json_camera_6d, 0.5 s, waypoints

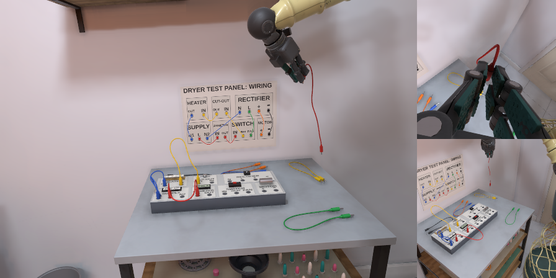R 309 -220 911, 66 50 56, 52 23 -82, 10. Camera 499, -6 -95 -30
{"arm": {"position": [0.309, -0.220, 0.911], "rotation": [0.534, -0.838, 0.109, 0.524, 0.228, -0.821], "gripper": 0.010}}

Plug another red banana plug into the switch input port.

{"arm": {"position": [0.152, -0.190, 0.810], "rotation": [0.715, -0.660, -0.232, -0.029, 0.304, -0.952], "gripper": 0.000}}
